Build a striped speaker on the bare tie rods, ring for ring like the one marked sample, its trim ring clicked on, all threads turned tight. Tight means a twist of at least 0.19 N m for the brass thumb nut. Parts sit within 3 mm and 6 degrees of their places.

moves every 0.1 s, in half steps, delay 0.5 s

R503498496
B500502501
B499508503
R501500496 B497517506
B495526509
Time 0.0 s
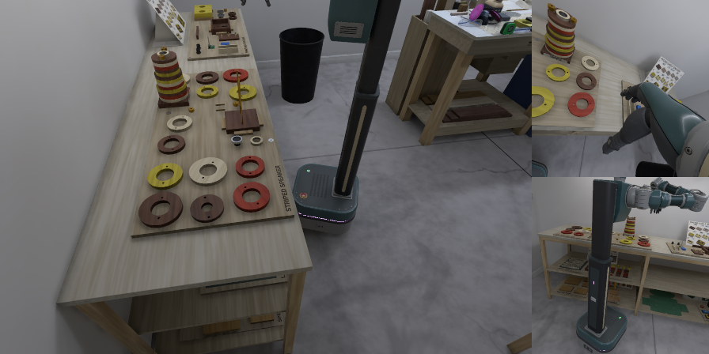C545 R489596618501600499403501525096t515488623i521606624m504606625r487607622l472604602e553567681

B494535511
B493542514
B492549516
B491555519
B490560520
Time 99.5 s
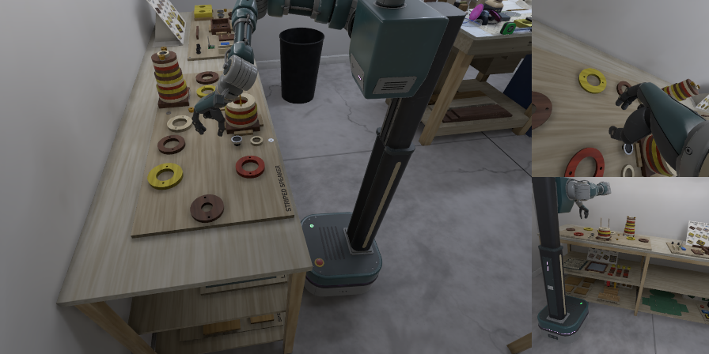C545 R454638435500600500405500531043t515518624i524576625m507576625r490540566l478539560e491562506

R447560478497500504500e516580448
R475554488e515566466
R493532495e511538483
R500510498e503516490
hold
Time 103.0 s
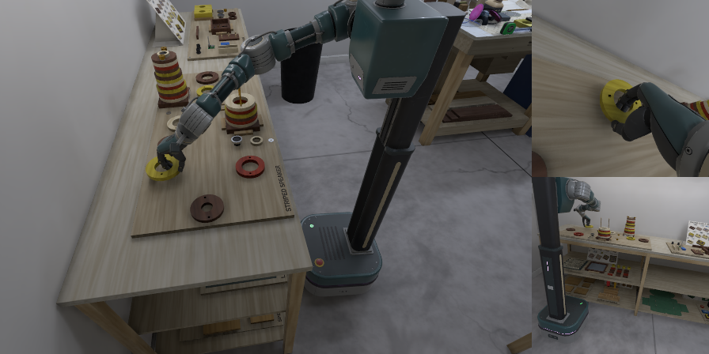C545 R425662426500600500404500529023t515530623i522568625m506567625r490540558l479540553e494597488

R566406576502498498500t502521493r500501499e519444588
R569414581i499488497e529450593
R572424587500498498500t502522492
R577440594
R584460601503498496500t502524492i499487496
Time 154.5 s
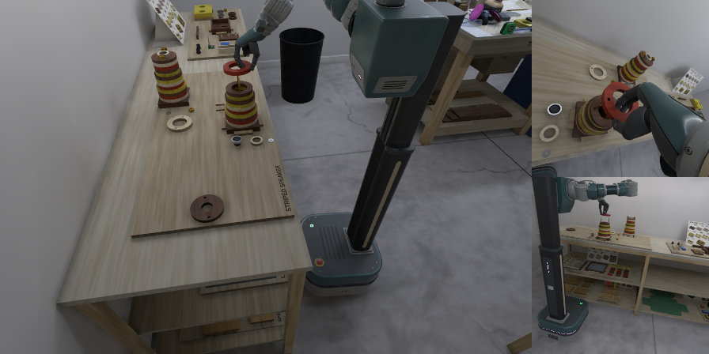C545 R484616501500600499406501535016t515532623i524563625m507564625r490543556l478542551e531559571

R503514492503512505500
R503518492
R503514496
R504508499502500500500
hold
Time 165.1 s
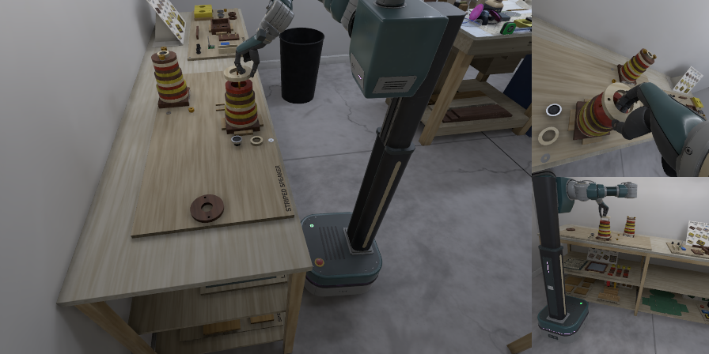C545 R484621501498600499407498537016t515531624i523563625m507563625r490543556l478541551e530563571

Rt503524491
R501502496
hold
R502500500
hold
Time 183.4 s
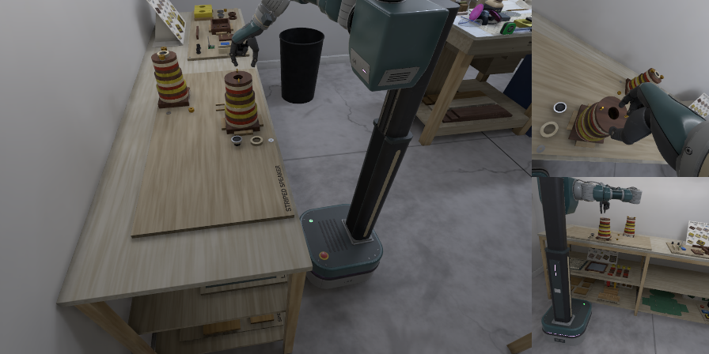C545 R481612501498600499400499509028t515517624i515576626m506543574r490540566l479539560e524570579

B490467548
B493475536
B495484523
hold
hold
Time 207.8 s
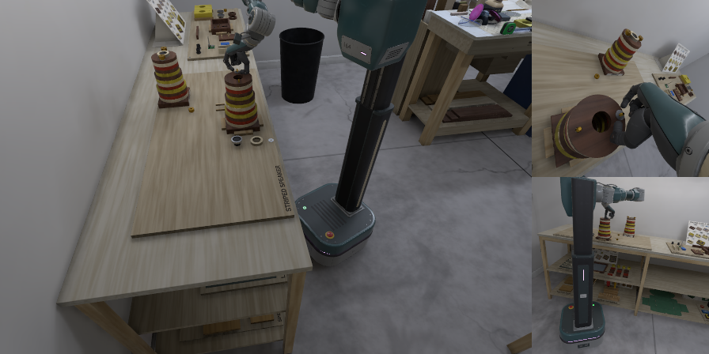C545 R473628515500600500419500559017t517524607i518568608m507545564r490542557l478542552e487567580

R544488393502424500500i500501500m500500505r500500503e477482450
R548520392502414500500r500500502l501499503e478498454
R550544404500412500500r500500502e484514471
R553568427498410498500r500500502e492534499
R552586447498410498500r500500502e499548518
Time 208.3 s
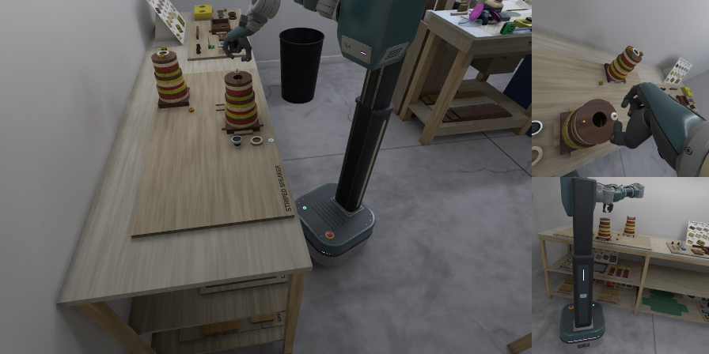C545 R476612508500600500411500545018t517524607i517569608m507544570r490540561l478540556e486559577

R552604463498412500500r500500502l500500501e504560527
R550614473498414500500e508564529
R552620477498414500500e506556527
R549620481498418500500
R541614484498432498500
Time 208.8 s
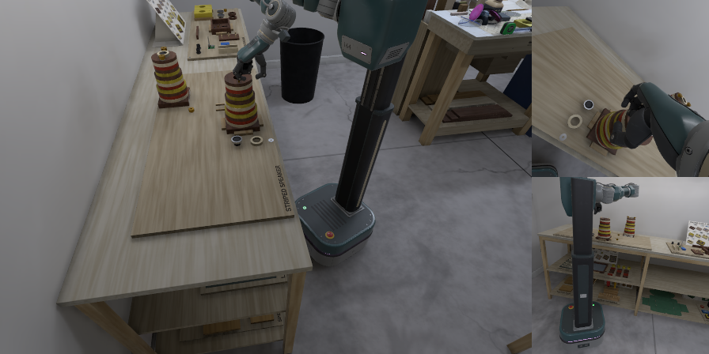C545 R488622483500600501405500468018t517524607i517570608m506544574r490540565l479539559e481559566

R530604490498450498500
R519586495498474500500
R510568499
R506540501e498520498
R502514500500500500500e498502502
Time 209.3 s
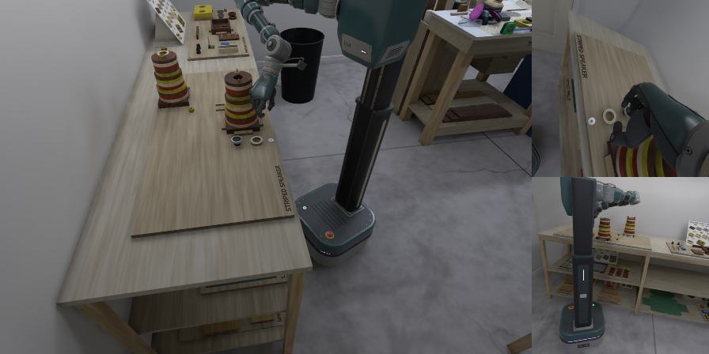C545 R500652477499600501453500412018t517524607i517570608m506544574r490540566l479539560e481573570

Re500498502
hold
R504504501
R502520498
R501538496
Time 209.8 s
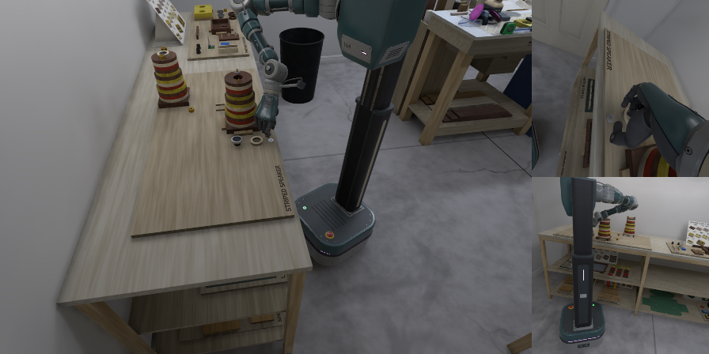C545 R503669476500600500468500405018t517524607i517570608m506544574r490540566l479539560e481583566

R501542496
R502536498
R502524500
R502516500
R502508498
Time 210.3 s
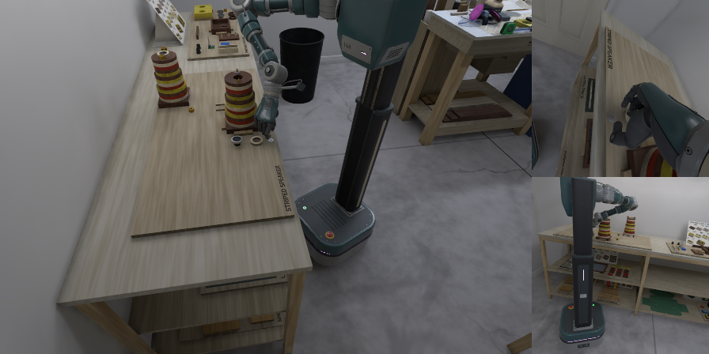C545 R503672476500600500468500405018t517524607i517570608m506544574r490540566l479539560e481585566

hold
R504504501500500500500
hold
hold
Rt501500500
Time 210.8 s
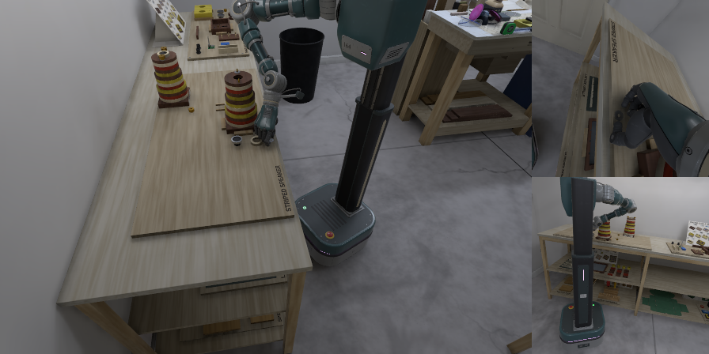C545 R502679475500600500468500405018t517524606i517570607m506544574r490540566l479539560e481590564

R504502501t501503500i500498501
Rt501508500i501492501
Rt501504500i500499500
Rt500502499i500498499m500500498r500500498l500500498
Rt500502499i500498499m500500497r500500497
Rm500500497l501500497
Rm500500497r500500497
Rt500502500i500497500m500500497r500500497l501501497
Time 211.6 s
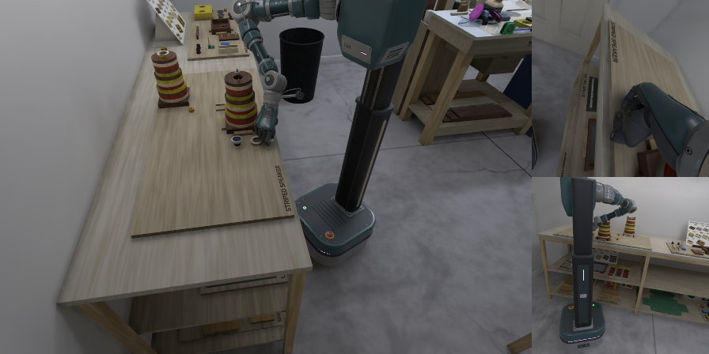C545 R502679475500600500469500405012t517528606i518566607m507544574r490540566l479539560e481590565

Rt500502500m500500497
Rt500503500m500500497r500500497l500500498
Ri500497499m500500497r500501497l500500498
Rt501503499m500500497l500500498
R502494498m500500497r500501498l500501498
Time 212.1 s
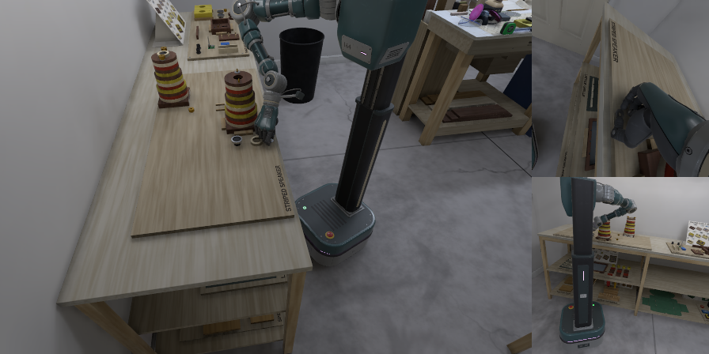C545 R503679475500600500468500405008t517531605i518564606m507544570r490540562l479539557e481590565

R502488498i501496499m500501498r500501498e496486499
R502482500t500503499i501497499l500501499
R504480501t499501500i500498500m500500501r500501500
R504478501m500499502r500501502l500500501
R502480498m500499503l501499502
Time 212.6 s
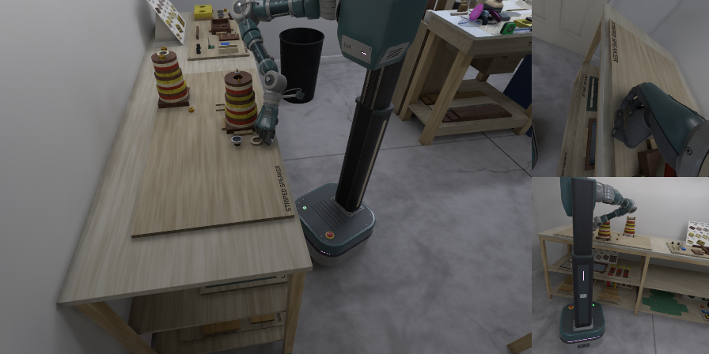C545 R503679475500600500468500405007t518532606i518563607m507544565r490541558l479540553e481590565

R502488498t500502499r500500502
hold
R502500500
hold
R502494500
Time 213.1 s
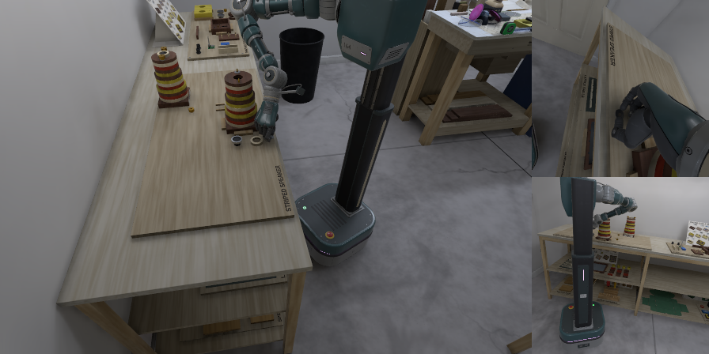C545 R503674475500600500468500405007t517532606i518563607m507544565r490542558l478541553e481587565

R502466500
R500432502500496500500
R491406507500480500500
R484396514502462500500
R482404515502456500500t500503499i500497499m500500501e521400537
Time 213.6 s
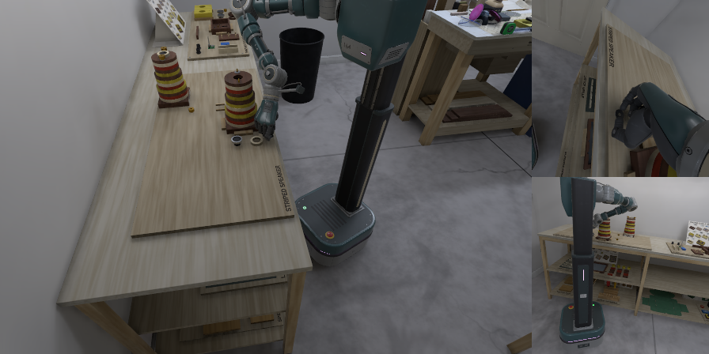C545 R502673475500600500468500405007t517532606i518563608m507544567r490542560l479540554e480586565

R484420514502460500500i501497499e522416530
R482430514502462500500t501504498i501496498m500500499r499500499e523434526
R480430511502462500500t501505498l500501499e522464528
R480424511500458498500m500500497r499501498e521500535
R482420514500454498500m500501498r500501498l500501498e517522535
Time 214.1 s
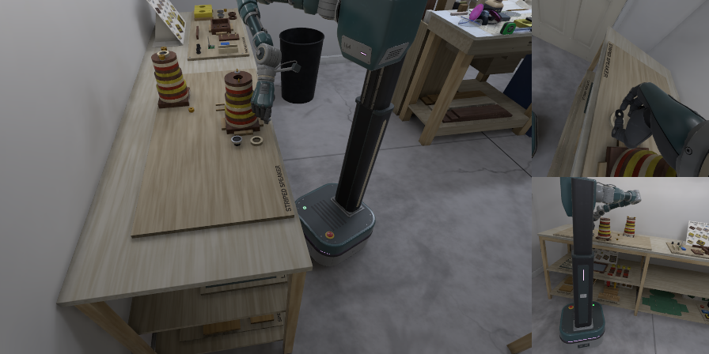C545 R500653477500600500486500401007t517532606i518563608m507544567r490542560l479540554e482571571

R479416517500448498500m500501498e511518524
R472414522502438498500i500498500
R459418528502432498500t499496502i499502502m500499502r500499501l500499501
R437436541502432498500t499497502i499501502m500499510r500498509l501498507
R428462550502440498500r500498508
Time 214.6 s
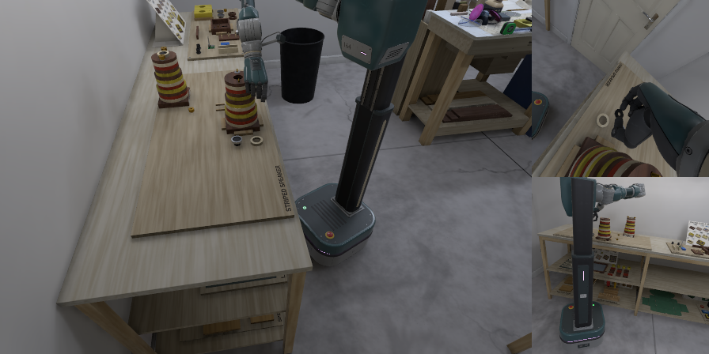C545 R494633481499600500522500402003t518534605i518561607m507544565r490542558l478541553e488558580

R441498542502458498500m500500503e489498480
R468516524502478500500m500500502r500500502l500500502e492502487
R491512509e495502491
R502504500502498500500
hold
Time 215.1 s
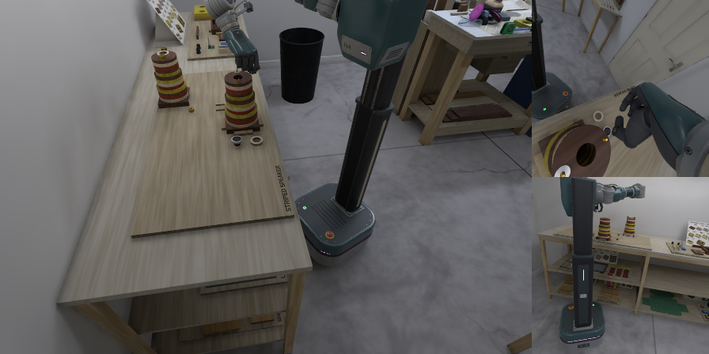C545 R482614489500600499570499429003t518534606i518560608m507543570r490541562l479539556e488560581

hold
R502500500500500500500
hold
hold
R506480499500510500500t500499500i500502500
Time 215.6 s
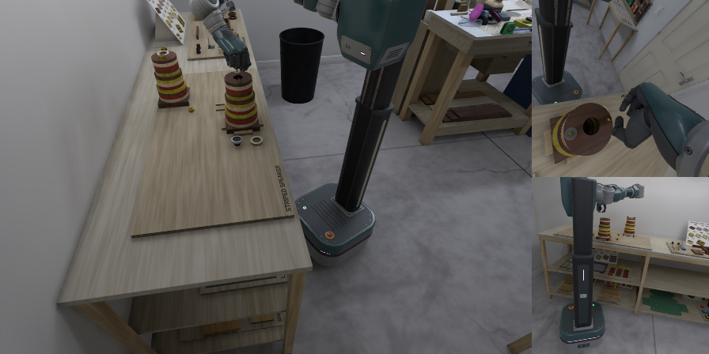C545 R475615494500600499580499440003t517534606i518560608m507543574r490540566l479539559e486560578

R508466501500522500500t500493500i499507500
R510472503500546502500t500490500i499510500
R508490503500568502500
R508496501500580500500
R506498501500582500500e539510550
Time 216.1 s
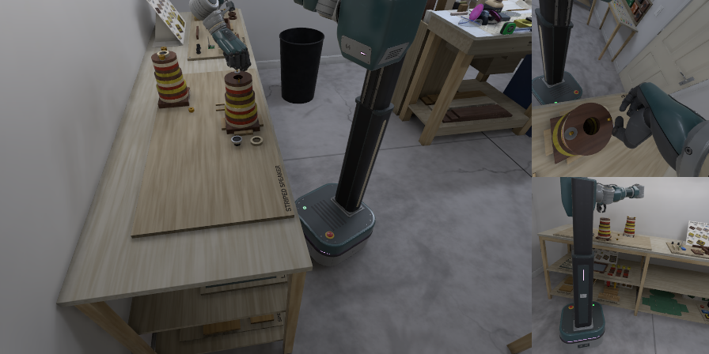C545 R475615494501600499580499440003t517534606i518560608m507543574r490540566l479539559e486560578

R506498499500580502500
R508498499500580502500
R508498501498582500500
R508498501498582500500
R508498501500582500500
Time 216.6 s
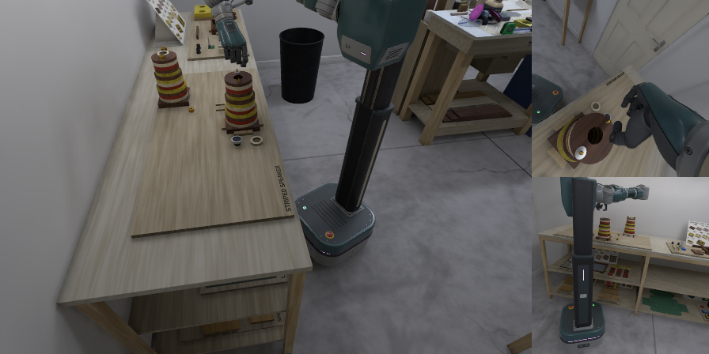C545 R476611495500600500538500408018t517524606i517570608m507543574r490540566l479539559e493562589

R508498501500582502500e500490498
R506498501500582502500e490478486
R508498501500582502500
R508498501500582500500
R506498501500580500500
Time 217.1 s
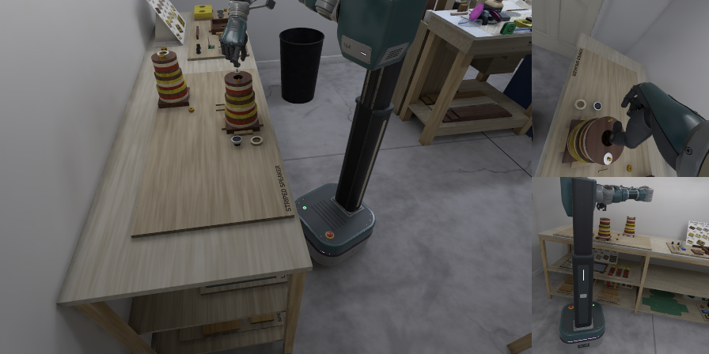C545 R478610495501600500467500406018t517524606i517570608m507543574r490540566l479539559e501564598

R506500501500576500500e463452434
R508500501502568500500
R506498501502542502500
R504500501502516500500
hold
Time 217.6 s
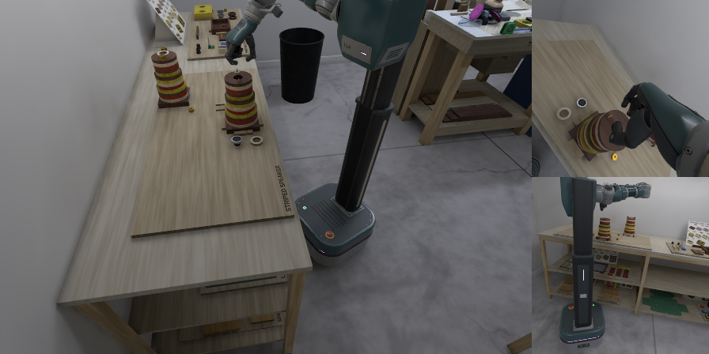C545 R479610496500600499412500453018t517524606i517570608m507543574r490540566l479539559e496558592

R504498501
R501500494500494500500
R485512480500470500500
R467528465502442498500
R450538454502422498500e508536529
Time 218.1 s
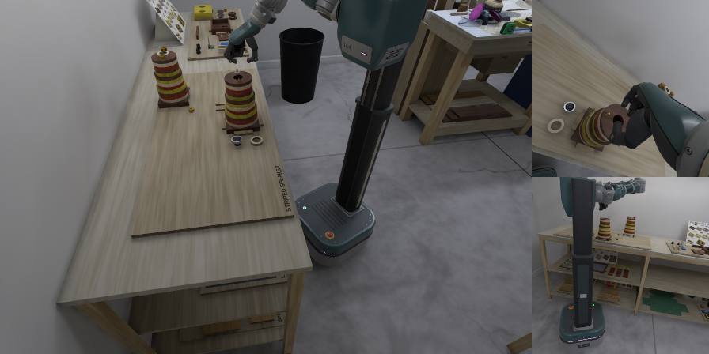C545 R479610496500600500400500490018t517524606i517570608m507543574r490540566l479539559e490550579

R443542447500412500500e505528521
R445540447498410500500e497522504
R451538450498414500500
R454534455498422500500
R455532459498430500500
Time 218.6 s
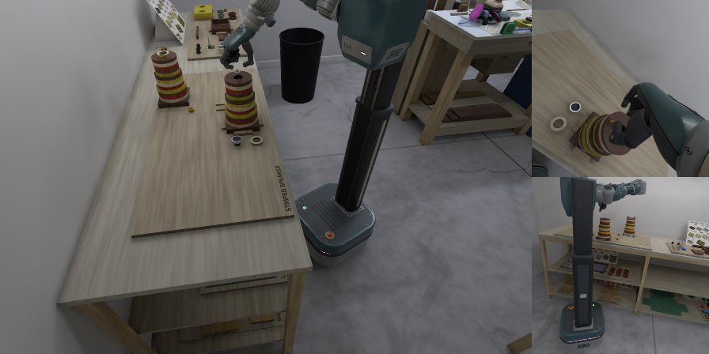C545 R475614491501600501407501463018t517524606i517570608m507543574r490540566l479539559e490553581

R457528459498434502500e472528457
R458528457498432502500e467556451
R456530455498428500500e464578440
R456534455498426500500e463586422
R456536455498422500500e468576400
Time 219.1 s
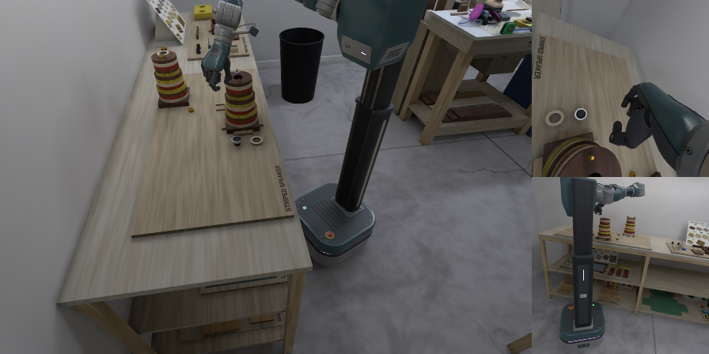C545 R460624479501600502458502409018t517524606i517570608m507543574r490540566l479539559e488557579

R456536455500420500500
R465538461498434500500
R476540472498458502500
R488528488500480502500
R496510497
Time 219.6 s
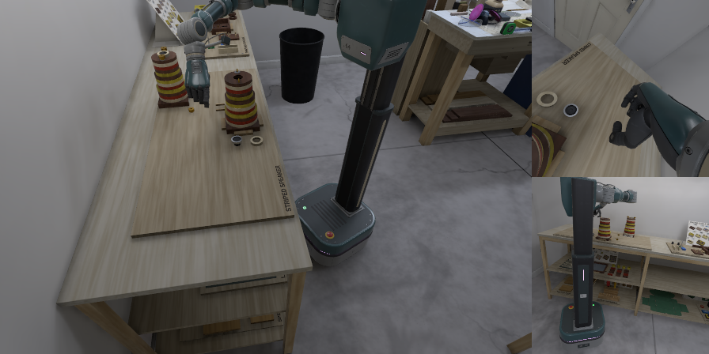C545 R448633468500600501520501402018t517524606i517570608m507543574r490540566l479539559e479572563

hold
hold
R526478504500508502500
R549454511500516502500
R566436518500524502500e505460578
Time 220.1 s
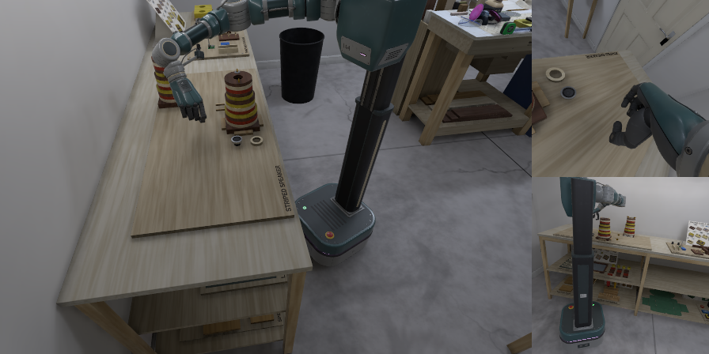C545 R440642460501600500558499419018t517524606i517570608m507543574r490540566l479539559e475583539

R574430519500528500500
R578430518500530500500
R581436516500530500500
R588452517500534498500
R594474522500538498500e525474564
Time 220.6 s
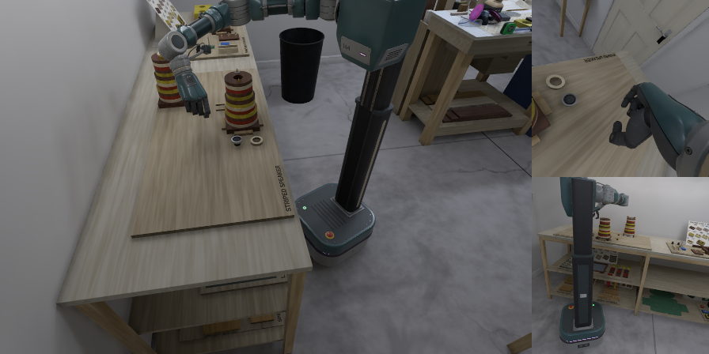C545 R446636462500600500552500414018t517524606i517570608m507543574r490540566l479539559e475580545

R594512522500540500500e524484556
R586546519500538500500
R575570515500534498500
R565580512498530498500
R561586511498528500500
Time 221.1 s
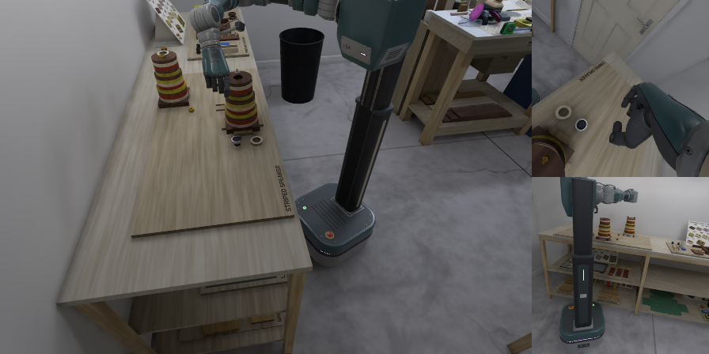C545 R467621467500600500525500403018t517524606i517570608m507543574r490540566l479539559e480570565

R561586513500528500500
R561584513500528500500
R559584511498528500500
R549586507498524500500
R538584504498518502500e502558486
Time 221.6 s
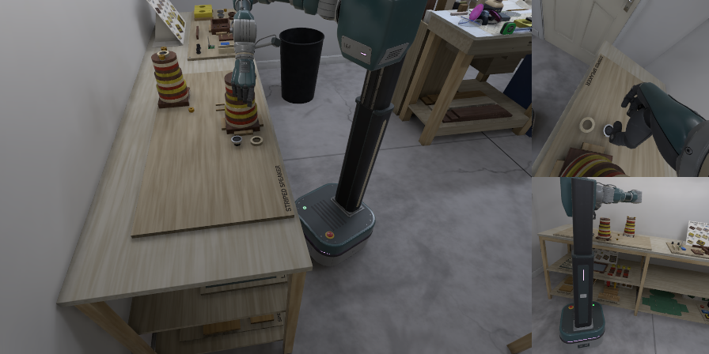C545 R487635471500600500494500400018t517524606i517570608m507543574r490540566l479539559e484571575

R522576501500510502500e502546486
R510562499e501532490
R502536500
hold
hold
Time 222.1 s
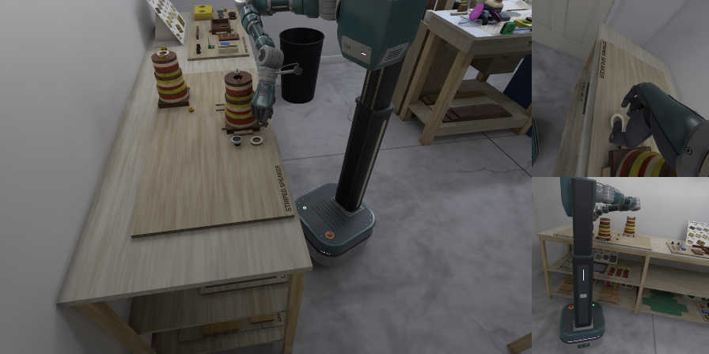C545 R501658475501600500471500404018t517524606i517570608m507543574r490540566l479539559e484585574

hold
hold
hold
hold
R500500498
hold
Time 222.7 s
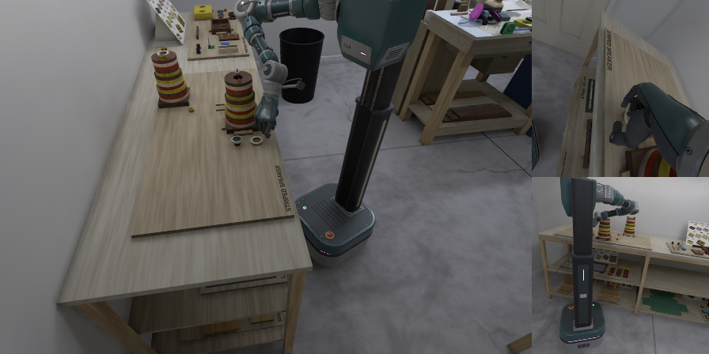C545 R503669475500600500469500405018t517524606i517570608m507543574r490540566l479539559e484593571

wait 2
B498501500
B492504500
B482508500
B472512500
B463515500
R506498501 B455519500
B448522500
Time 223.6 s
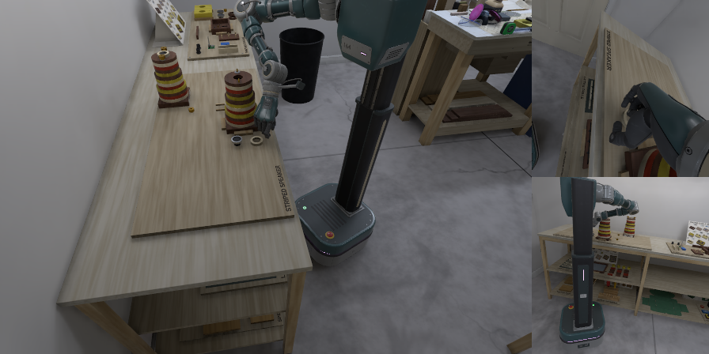C545 R502669475500600500469500405018t517524606i517570608m507543574r490540566l479539559e484593571

B443524500
B440525500
B437527500
B436527500
B436527500
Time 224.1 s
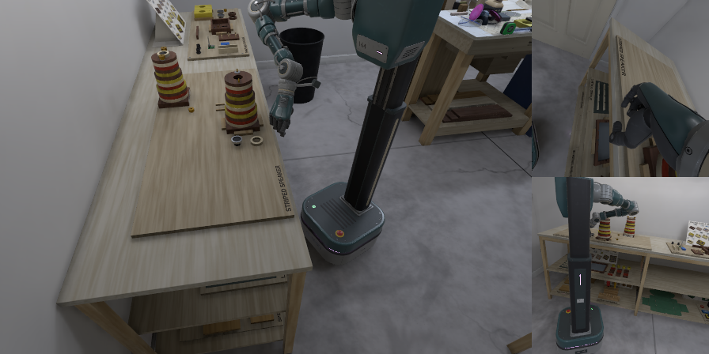C545 R519669478500600500469500405018t517524606i517570608m507543574r490540566l479539559e501593574

B438526500
B441525500
B445523500
B451521500
B459518500
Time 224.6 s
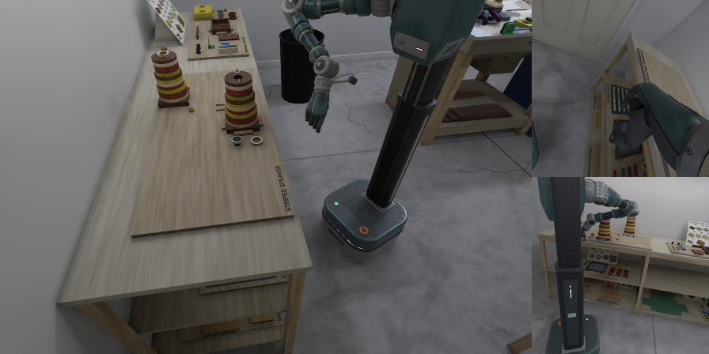C545 R553669483500600500469500405018t517524606i517570608m507543574r490540566l479539559e535593579

B467514500
B476510501
B485506501
hold
hold
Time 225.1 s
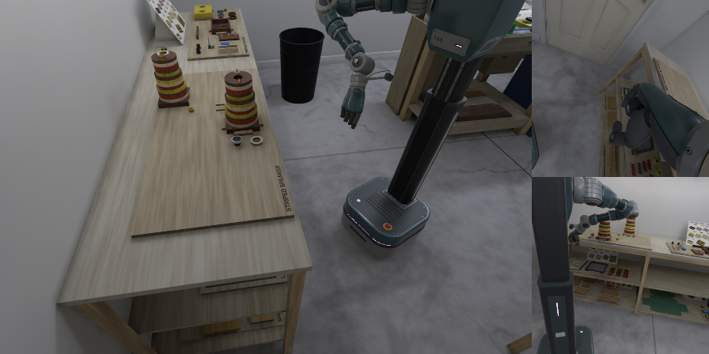C545 R586669488500600500469500405018t517524606i517570608m507543574r490540566l479539559e568592584

hold
hold
hold
R502498498500502500500
R480500497500518500500
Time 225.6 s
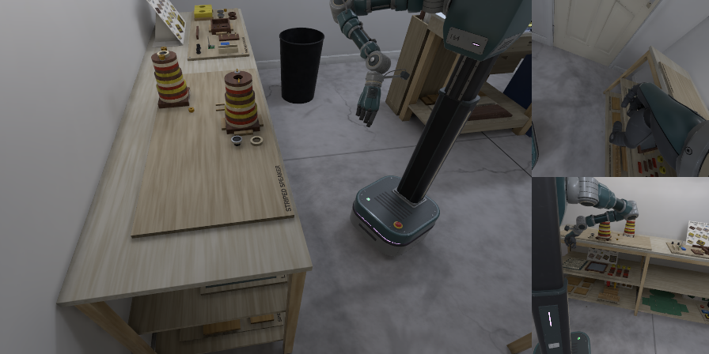C545 R599669490500600500469500405018t517524606i517570608m507543574r490540566l479539559e580592586

R457500492500536500500
R441498489500548500500
R433498488500554502500
R431498488500556502500e493512477
R433500488500556502500e490510470
